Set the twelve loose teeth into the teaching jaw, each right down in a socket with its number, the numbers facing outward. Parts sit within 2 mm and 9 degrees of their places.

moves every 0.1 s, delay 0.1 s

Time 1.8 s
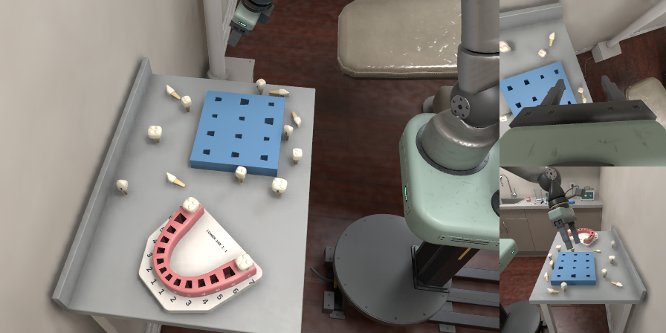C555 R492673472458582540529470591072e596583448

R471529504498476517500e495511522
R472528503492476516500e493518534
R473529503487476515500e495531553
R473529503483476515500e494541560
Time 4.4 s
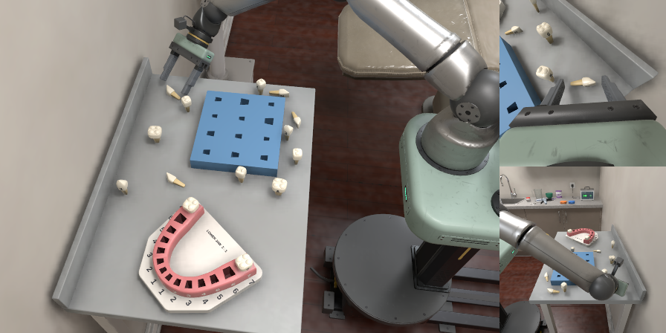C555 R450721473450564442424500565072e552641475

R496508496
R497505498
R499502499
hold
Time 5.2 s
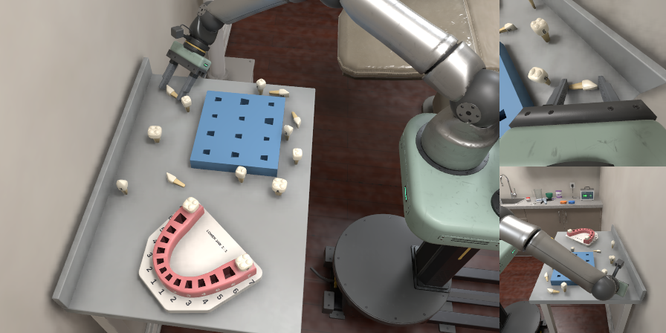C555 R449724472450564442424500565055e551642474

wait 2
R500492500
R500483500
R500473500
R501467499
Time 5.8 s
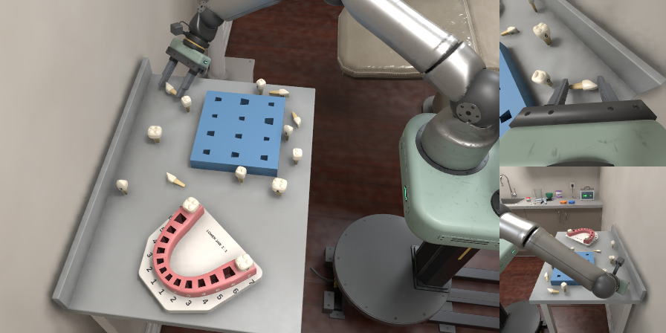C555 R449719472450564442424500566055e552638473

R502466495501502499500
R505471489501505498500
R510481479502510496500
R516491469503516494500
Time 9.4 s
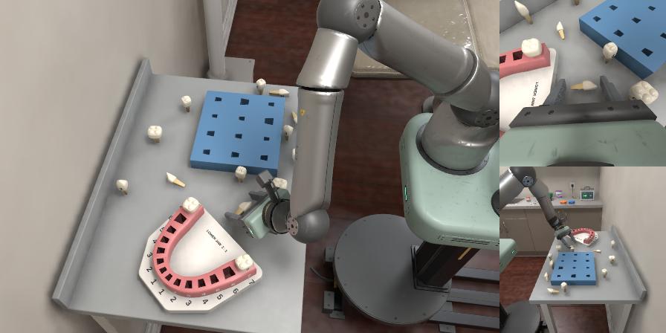C555 R496719382445566552569501572066e544613410

R473487512498494497500
R461493520497493496500
R453496524497492495500e501501531
R452497525497491495500e499505532
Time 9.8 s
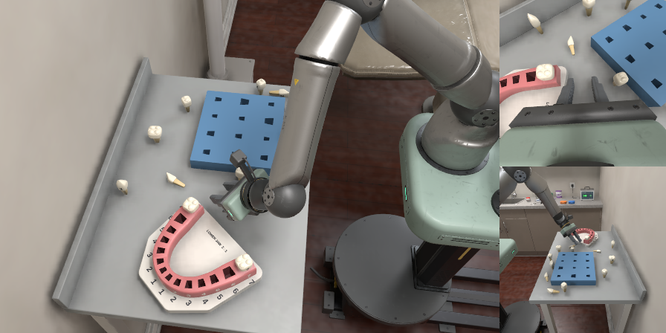C555 R480714390445571544562500579033e546610421

R454498524497491496500e498506527
R458499521497491496500e497508523
R466502517497493497500
R476504513498496499500
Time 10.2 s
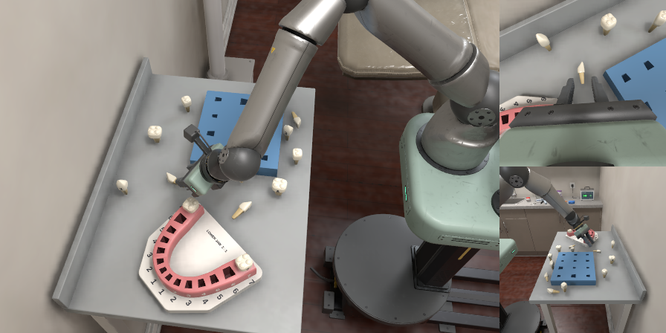C555 R462714400445576534551500586033e544614431

R487504507499498500500
R495505502
R498503500
hold
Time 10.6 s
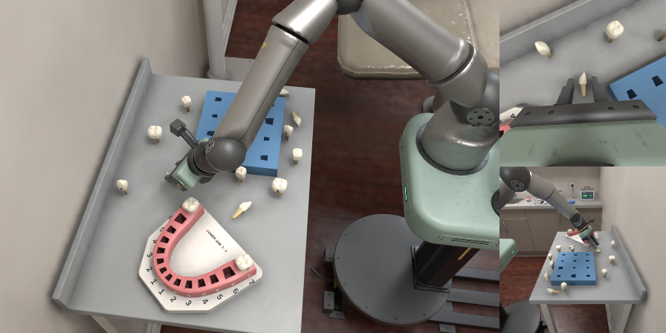C555 R458716402444577532550500587033e543616432

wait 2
R499502501
R497506502
R494511503
R493514503
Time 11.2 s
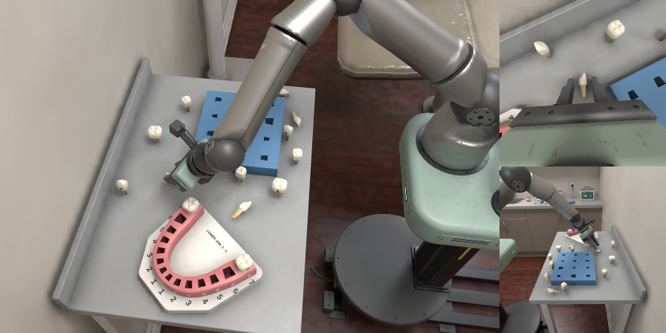C555 R457718402444576532550500587033e542618432

R493514503500499499500
R494512503
R496509502500500500500
R497505501
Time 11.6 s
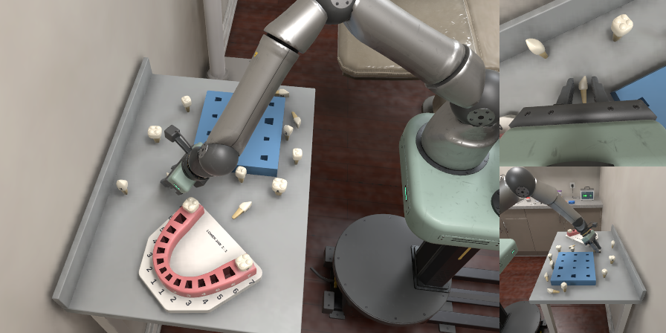C555 R454724404444577532549500587033e539622432

R499502501
hold
R501500500500500500481
R500500500
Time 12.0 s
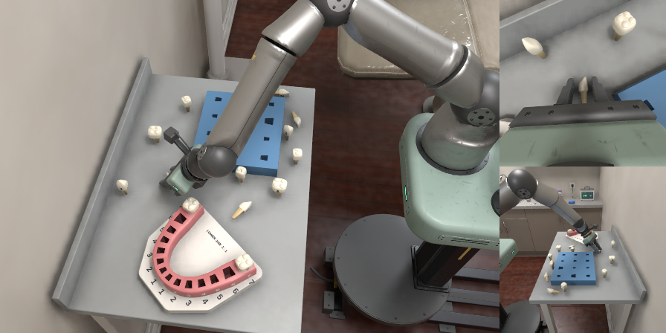C555 R454724404444577532549500587033e539622432

hold
hold
hold
hold
R501494500
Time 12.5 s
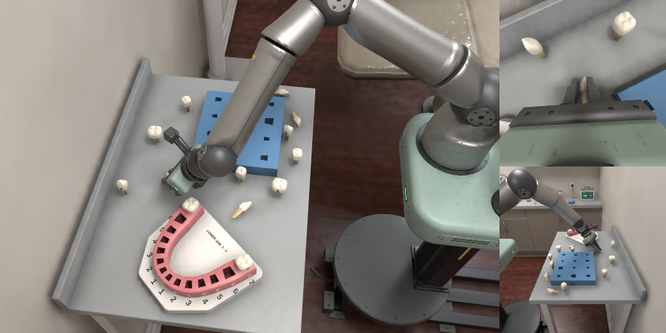C555 R454724404444577532549500587017e539622432

R503487499500501500500e505493503
R510482497500504500500
R518481494500507500500
R530486489500512499500
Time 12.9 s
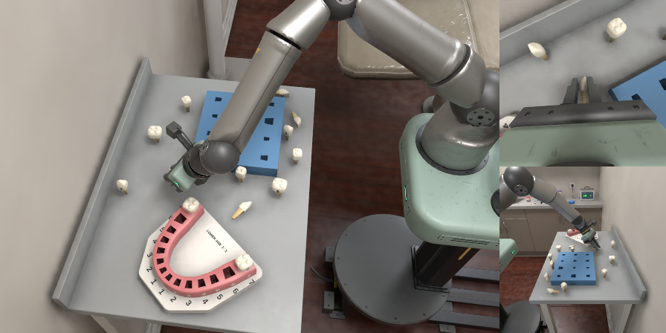C555 R458717402446577535554500584017e542617432

R538493486500516499500
R540499486501516500500e502494484
R538504487501515500500
R529510490501512499500
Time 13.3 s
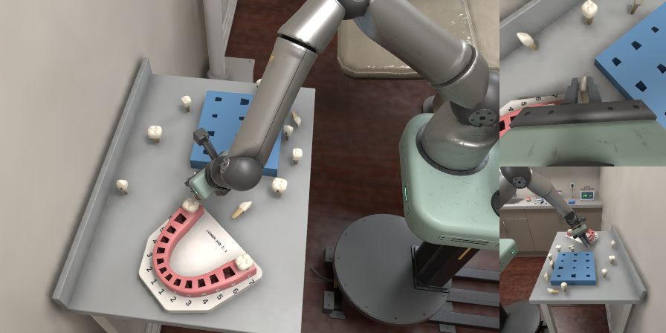C555 R475716396456577546572500569017e544614425

R519515493501508499500
R510516497
R504514499500501500500
R501510499
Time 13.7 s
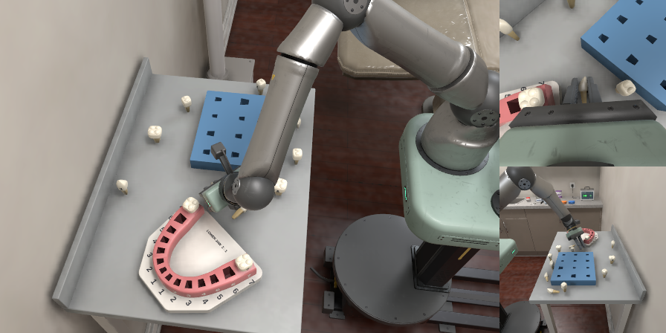C555 R481723394460577550577499564017e541617421

R499506500
hold
hold
hold
R500500500500500500511
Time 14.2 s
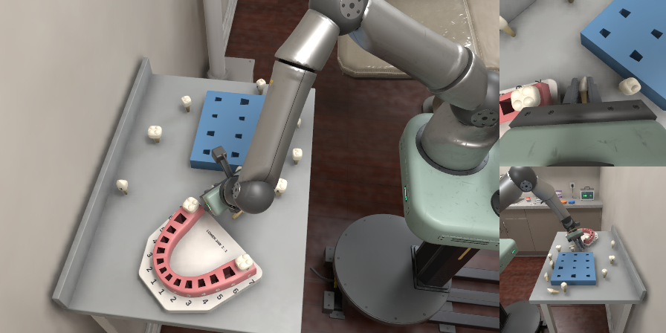C555 R481724394460577550577499564017e541618421

hold
hold
hold
hold
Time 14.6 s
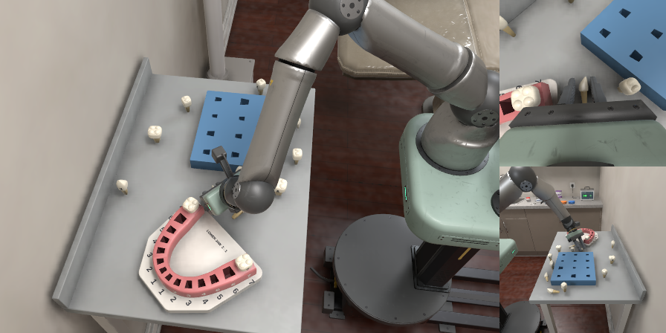C555 R481724394460577550577499564028e541618421

hold
R502493499
R502486498500499500500
R498480502500496500500e509487509
R492479510499491500518
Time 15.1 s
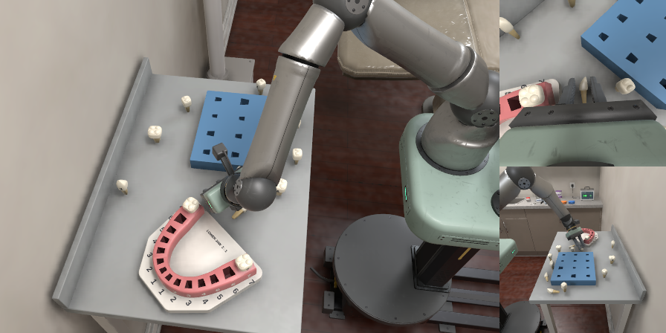C555 R481719394458576549575499566028e543614422

R483482521499485501500
R475486531499480502500
R470490537500477503500
R467491540501476504500e516494537
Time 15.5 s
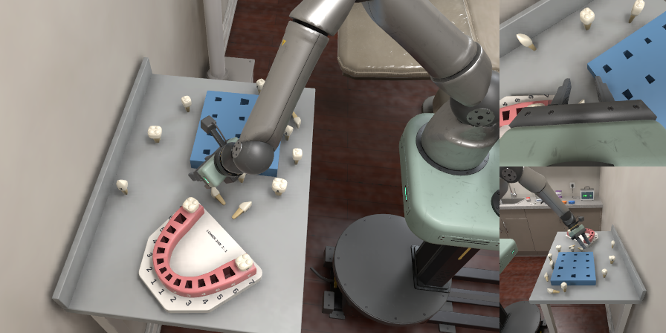C555 R471712407444575534554501584046e551607434

R467491540501476504500e515498538
R467491540501476505500
R469492537502478506500
R472494533503480506500
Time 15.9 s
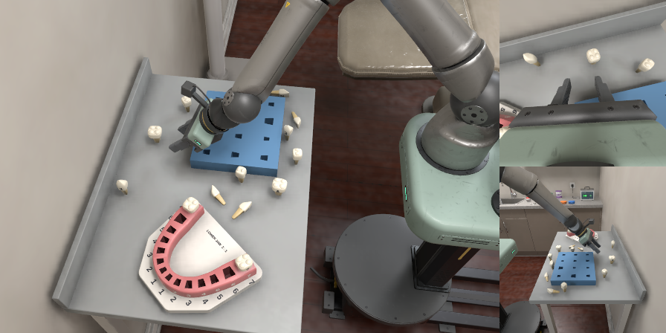C555 R456708424430570514521501598046e557607450

R478498525502485505500
R484501517501491504500
R489502507501495502500
R494503502
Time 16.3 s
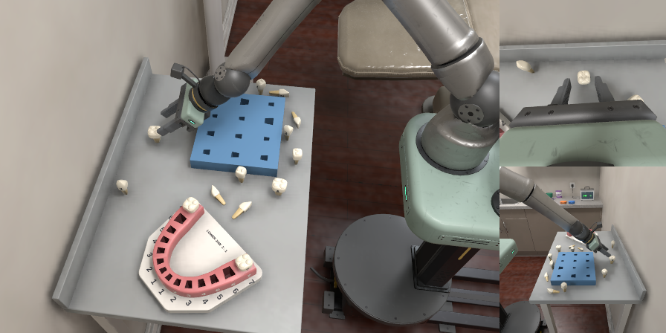C555 R449708433425566504504499600046e557611457

hold
R500501500
hold
hold
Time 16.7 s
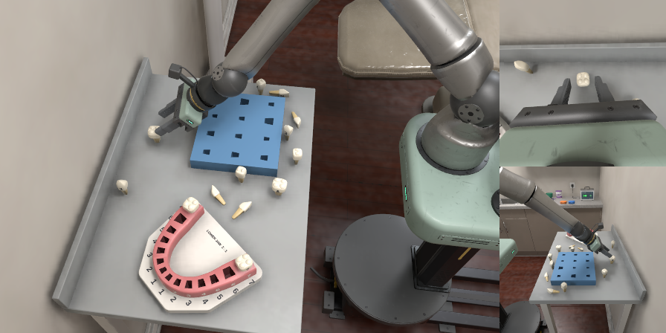C555 R448709433425566504504499600046e557612457

R498503500
R496506500
R493510500500501501500
R491512501
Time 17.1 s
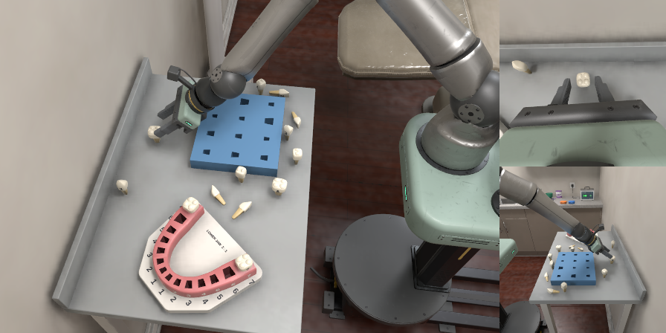C555 R447711432425566504505499600046e555615458

R491513501
R492511500
R494508500
R496504500
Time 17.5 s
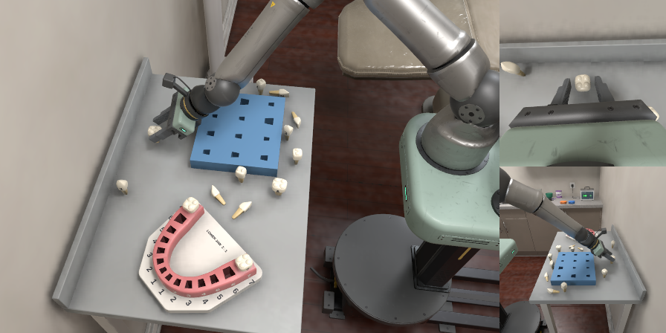C555 R443717433425566504505499600046e551620458

R499502500
hold
hold
R500500500500500500480
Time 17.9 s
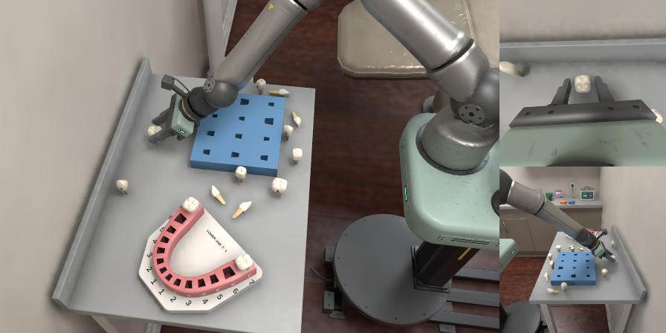C555 R443717433425566504505499600046e551620458

hold
hold
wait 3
R500493499
R501485497500499499500
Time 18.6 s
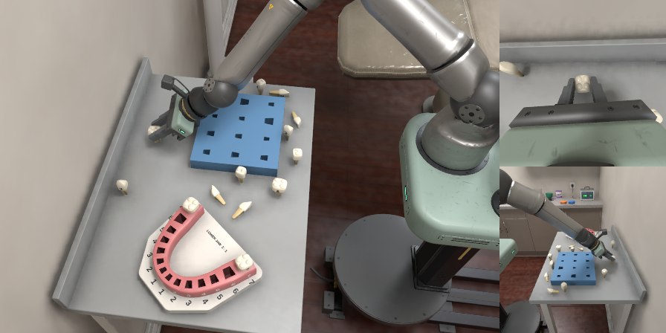C555 R443717433425566504505499600030e551620458

R504479489500495498500e508481489
R507477480500491498500e510477486
R511480467501485497500e509475479
R515484456501480496500e508476474
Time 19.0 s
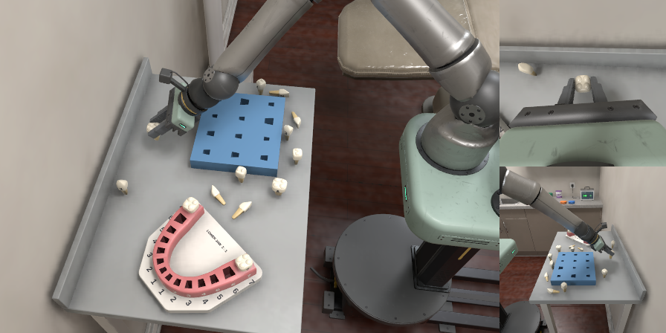C555 R445707426426568496494499600030e555610451

R516487453500479497500e507479472
R517488452499478497500
R518488450499476498500
R518488450499476499500
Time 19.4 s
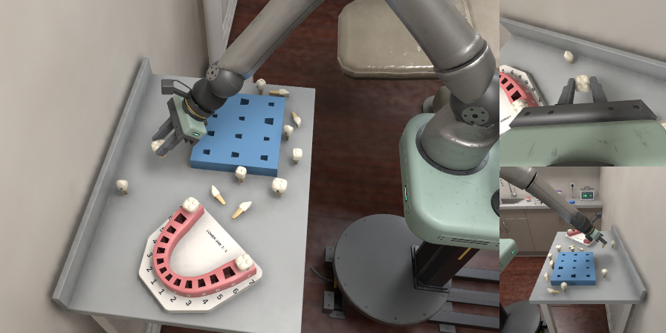C555 R453701402436571470457500590030e558602439

R518488451498477500500
R518488450498477501500
R517491453497478502500
R515494458497480502500
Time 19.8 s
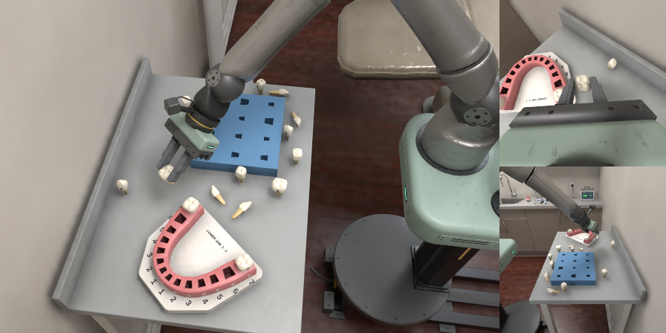C555 R460696382448569450431501573030e558600436

R511501468497485502500
R508508478498490502500
R504514489498495501500
R501514496499498500500
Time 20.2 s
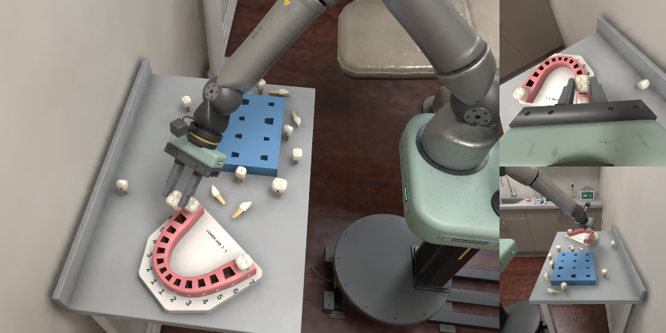C555 R465698370458566438418501557030e554605438

R500510499
R500506499
R500503500
hold
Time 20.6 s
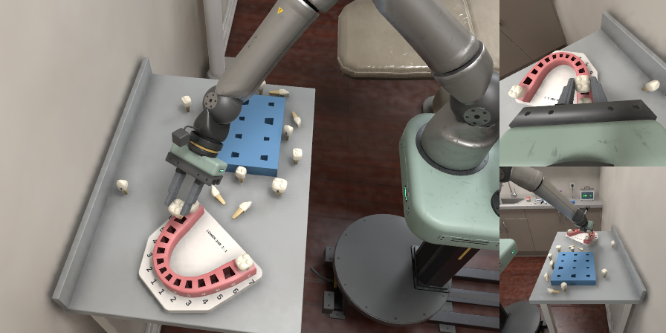C555 R465702369458566437417501556030e552607439

hold
R500502500
R500506500
R500511500501499501500
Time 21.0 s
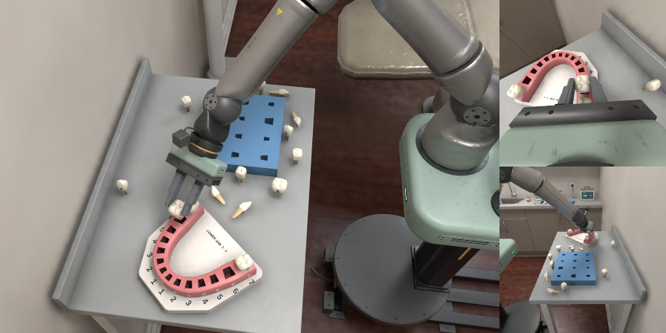C555 R465703369458566437418501557030e551608440

R501515501
R500515501500500500500
R500514501
R500510500
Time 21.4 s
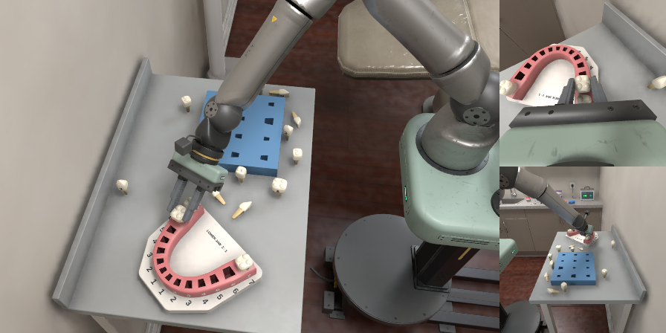C555 R465710369458566437417501556030e549613443

R500506500
hold
R500501500
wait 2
R500500500500500500510
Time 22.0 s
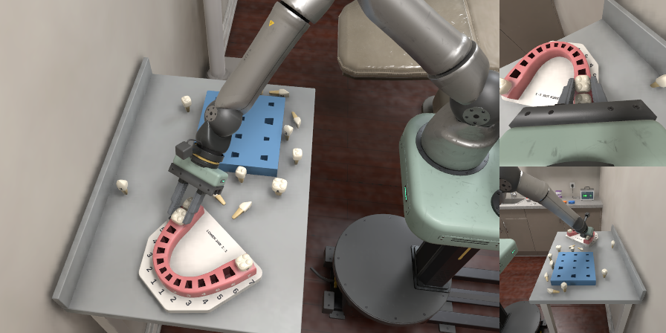C555 R465711369458566438417500556030e548614443

R500500500500500500507
hold
hold
hold
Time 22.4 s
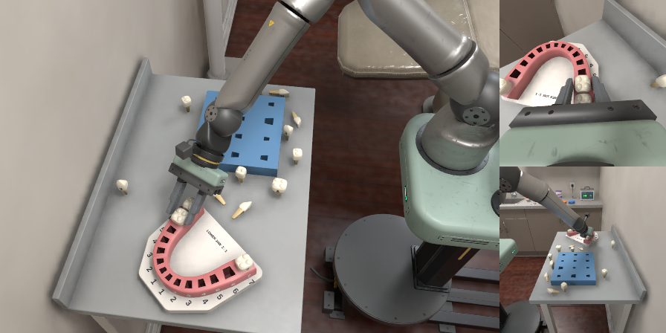C555 R465711369458566438417500556037e548614443

hold
R501493501
R503484503
R504476506500500499500
R504472508499502497497
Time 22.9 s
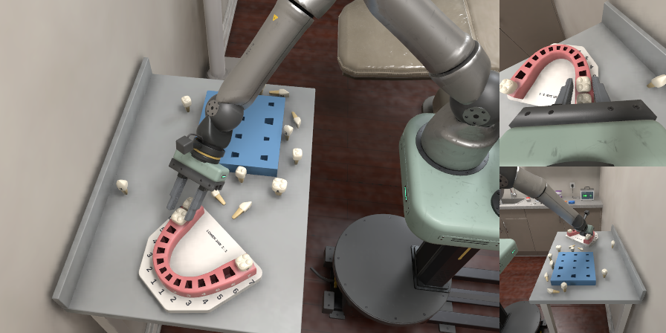C555 R466703371459566438417502556036e552609441

R505477508498504493500
R506486509498507487500
R506496510497512480500
R506503511496515476500
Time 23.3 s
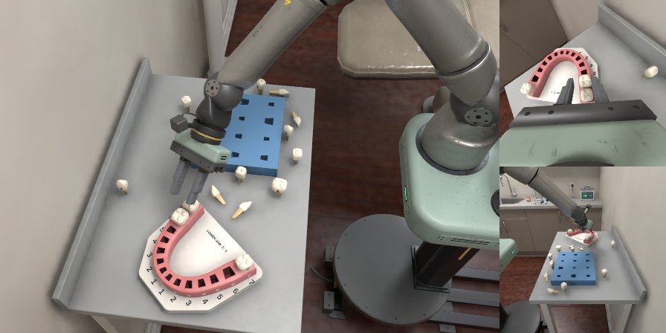C555 R469698375465571439426519565034e557600432

R506508512497517474500
R506509512498518473500
R506508511499519474500
R506508512500520474500
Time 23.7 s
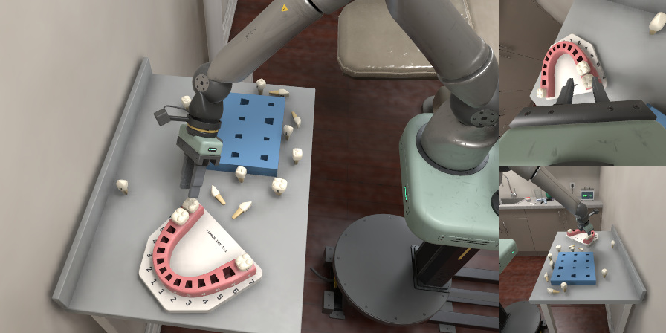C555 R471702380480580444460545580034e555600422

R507509512501520474500
R507509511503520475500
R506508511504521476500e492508488
R506508511505522477500
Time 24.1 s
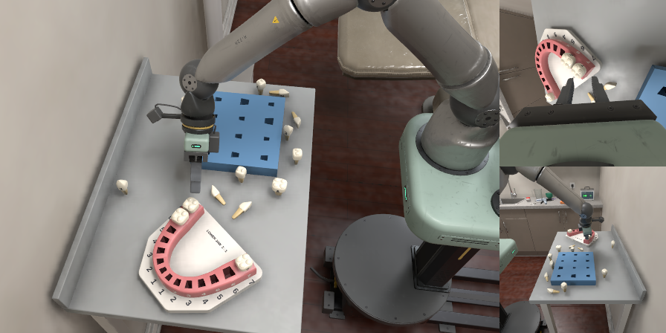C555 R474705385496587451506549587034e552603415

R506509513506522477500
R507508512507522477500
R507508512509522478500
R506508511510522479500
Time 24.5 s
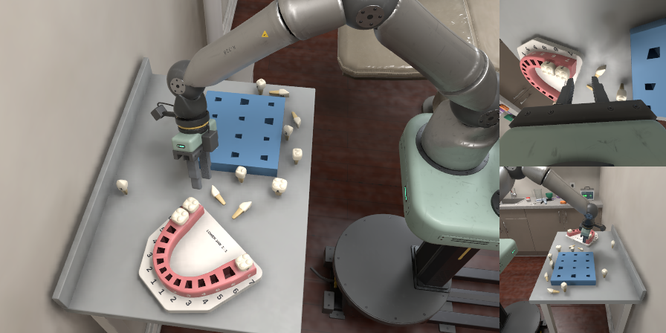C555 R478709392513591461554527580034e547608409

R506508510510521481500
R506508509509518484500
R505508506507514488500e493512485
R504509503505509492500
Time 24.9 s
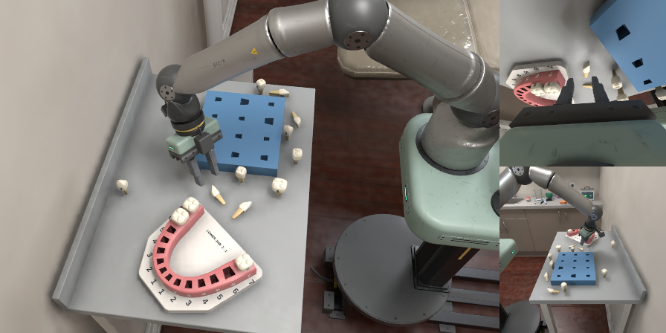C555 R480713395524591467575505566034e544614403

R502508501503504496500
R501505501
hold
R500501499
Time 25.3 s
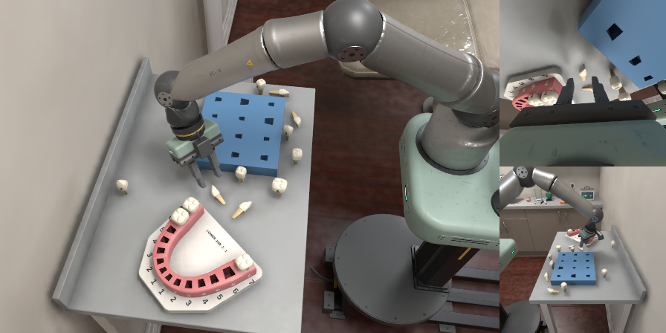C555 R481715395526591468577500564034e543616402

hold
hold
R501503499
R501507499
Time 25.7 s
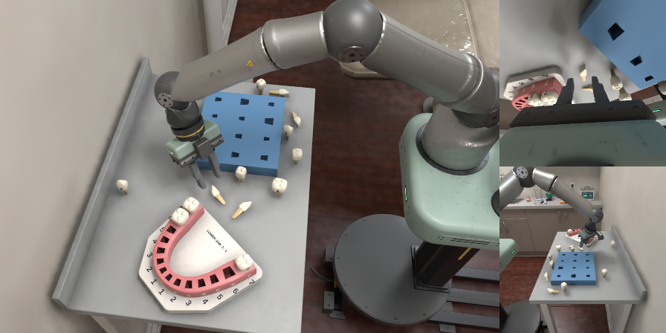C555 R481716395526591468577500564034e542616402

R502513498
R503516497
R503516496
R503514496
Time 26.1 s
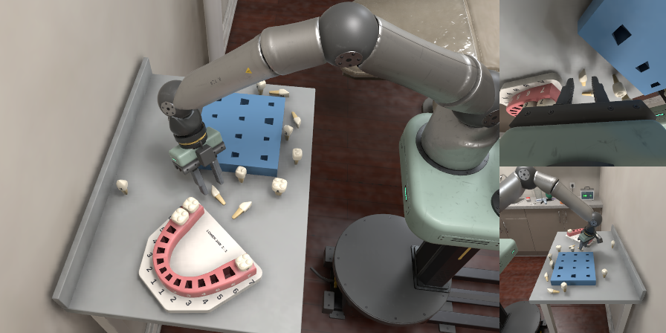C555 R482722394526591468577500564034e541618401

R502510498
R501506499
hold
R500501499
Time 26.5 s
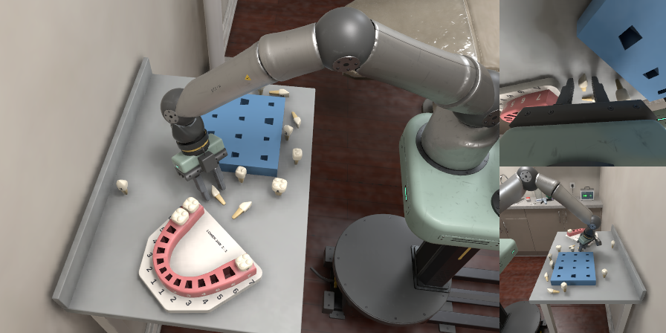C555 R482725393526591468577500564034e540619400

R500500500500500500480
R500500500
hold
hold
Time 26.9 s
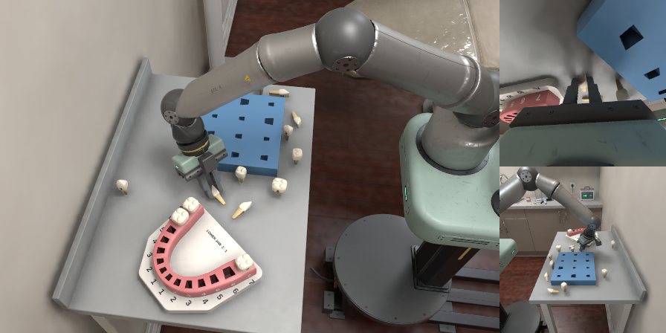C555 R482725393526591468577500564018e540620400

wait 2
R500492500
R500483500
R501475501500499501500
R502471502498498502500
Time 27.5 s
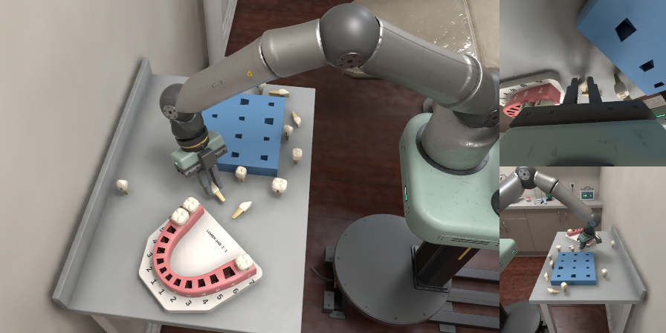C555 R482718393526591468577501564018e543616400

R505473505495493505500
R507480509491487508500
R510487512488482512500
R512492514486479515500
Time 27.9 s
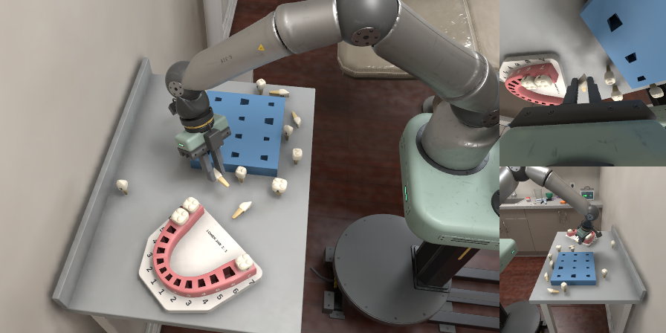C555 R486709396521590461562519576018e548607406

R513494515486478517500
R513494515486477519500
R514494515487477520500
R514494516488478520500
